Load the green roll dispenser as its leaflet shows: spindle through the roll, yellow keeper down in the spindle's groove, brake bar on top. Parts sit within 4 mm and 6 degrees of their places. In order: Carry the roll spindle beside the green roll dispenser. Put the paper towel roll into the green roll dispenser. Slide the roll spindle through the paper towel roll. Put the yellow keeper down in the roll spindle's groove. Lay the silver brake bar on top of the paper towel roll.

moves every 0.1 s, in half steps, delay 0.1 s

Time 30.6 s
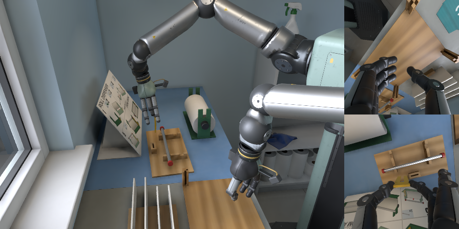C528 R478633513523597501492503400030t500476645i523584643m500523646r477580645e533526511 L546642396494600507428500431022t500521645i523481646m500481647r477481647e608551349

R535480617502544507500
R535478617502544507500i500498501
R535476617504546507500
R536476621505546505500i500497502e541500546
R536476621503546505500
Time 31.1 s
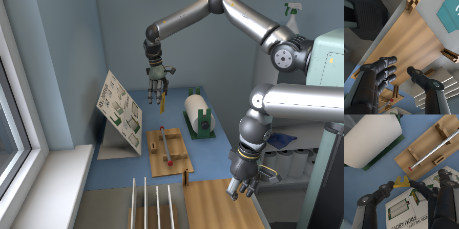C528 R487627545514599494451502413030t500476645i523584643m500523646r477579645e547526533 L546642396494600507428500431022t500521645i523481646m500481647r477481647e608551349

R533476616502544507500
R536478615502544507500i500500499
R540480614503546505500
R554488601498546501500
R571496583490546497500i500497501
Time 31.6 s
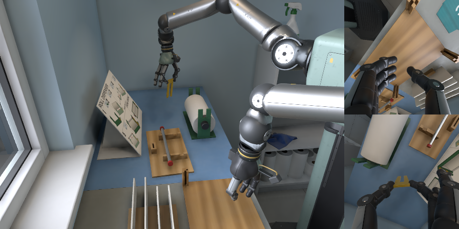C528 R496622577506599491419500441030t500476645i523582643m500523646r477579645e557527544 L546642396494600507428500431022t500521645i523481646m500481647r477481647e608551349

R591504570485548494500i500495502
R603510554481546493500
R603514542479542492500
R590514528482538491500
R559514505488524493500
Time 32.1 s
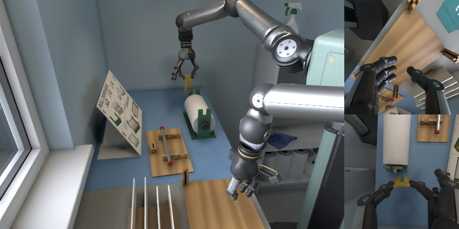C528 R523625593503596471401498483030t500476645i523578645m500523646r477579645e571534555 L546642396494600507428500431022t500521645i523481646m500481647r477481647e608551349

R532512488493512496500
R515508483
R507504488
R504502493
hold
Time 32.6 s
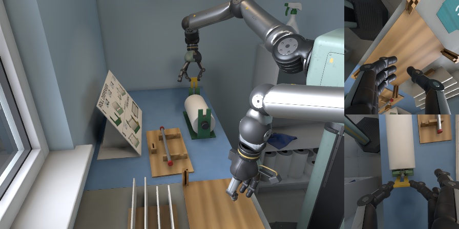C528 R527627590503595468401500489030t500476645i523578645m500523646r477579645e576535558 L546642395494600507428500431022t500521645i523481646m500481647r477481647e608552349

hold
hold
R503500495
R502502492
R501506490501502498500
R501510490
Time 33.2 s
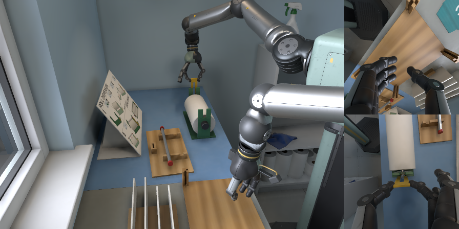C528 R527628590503595468401500489030t500476645i523578645m500523646r477579645e576535558 L546642396494600507428500431022t500521645i523481646m500481647r477481647e608551349

R502514492
R503514497
R502514499
R502514499
R502512499
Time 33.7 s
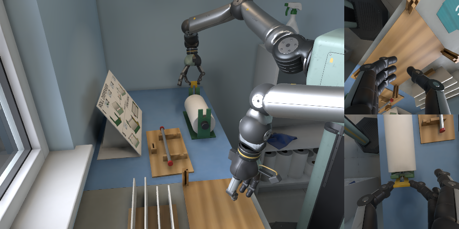C528 R527632588504595468401501490030t500476645i523578645m500523646r477579645e577537559 L546642396494600507428500431022t500521645i523481646m500481647r477481647e608551349

R502508499
hold
hold
R504498501
hold
hold
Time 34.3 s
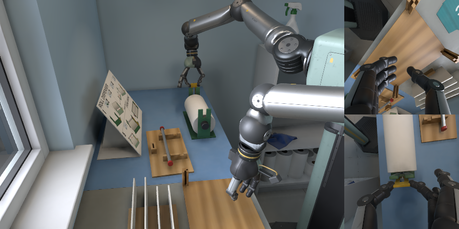C528 R527634588504595468401501490030t500476645i523578645m500523646r477579645e577538559 L546642396494600507428500431022t500521645i523481646m500481647r477481647e608551349

R502502499
R504508499498500499500
R504516499
R502524501498500501500
R502528499
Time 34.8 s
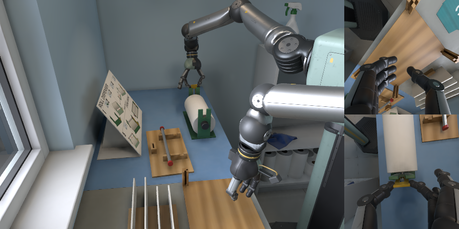C528 R527637588504594467401501490030t500476645i523578645m500523646r477579645e576540559 L546642396494600507428500431022t500521645i523481646m500481647r477481647e608551349

R503526497
R503524497504500501500
R503524495
R505522497504500501500
R503520497
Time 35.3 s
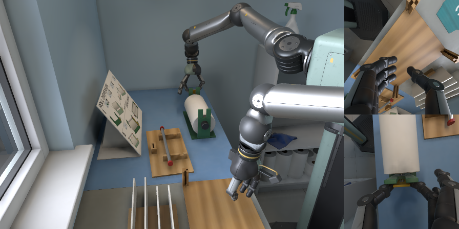C528 R527645588504595468401501490030t500476645i523578645m500523646r477579645e577544561 L546642395494600507428500431022t500521645i523481646m500481647r477481647e608551349

R502516499
R502512499
hold
hold
hold
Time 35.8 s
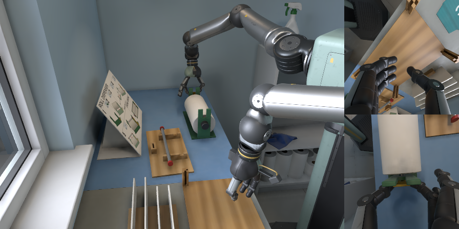C528 R527647588504595469401501489030t500476644i523578645m500523646r477579645e577545561 L546642396494600507428500431022t500521645i523481646m500481647r477481647e608552349

R502506499
R502508499
R502514499
R502518499t500508498m500487497
R502518499t500503499m500496499
R502514499t500499500m500501500
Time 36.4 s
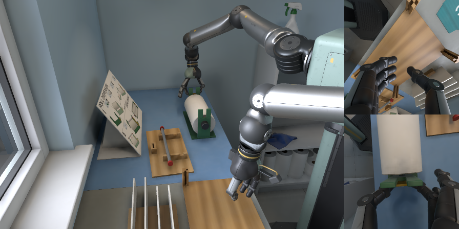C528 R527649588504595469401500489030t500476644i523578645m500523646r477579645e577547562 L546642395494600507428500431022t500521645i523481646m500481647r477481647e608551349

hold
R501500502t500499500
R502488509t500499500m500501500
R500476516t500496500i500502499m500503500r500502499
R501456521t500494500i500509496m500505500r500509495
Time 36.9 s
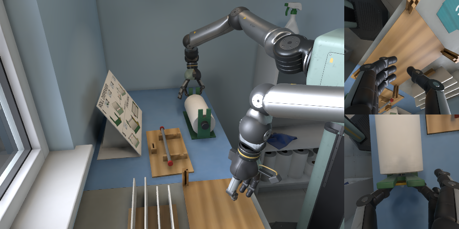C528 R527650589504595469401501490033t500474645i523578645m500525647r477579645e575547561 L546642396494600507428500431022t500521645i523481646m500481647r477481647e608551349

R499436518i500514493m500504500r500514492
R497424503i500514492r500514492
R492422483498500501500t500502500i500517488m500498500r500517488
R482446452495500503500t500504500i500513490m500495500
R473476424493500504500
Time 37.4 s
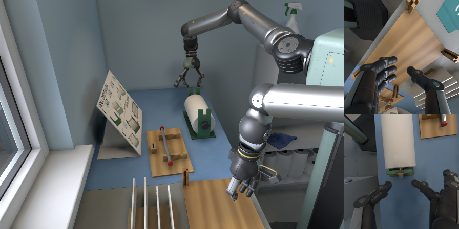C528 R525634590503595468401500489043t500469645i523594636m500529647r477595635e575539559 L546642396494600507428500431022t500521645i523481646m500481647r477481647e608551349

R461498405490498506500t500501500m500499500
R459510398490498508500t500504499i500499501m500494498r500501499
R458514394490500508500t500501500i500501499m500499500r500502498
R459514392490500508500m500498500r500501499
R457514391491500510500t500505499i500498501m500493498r500500499
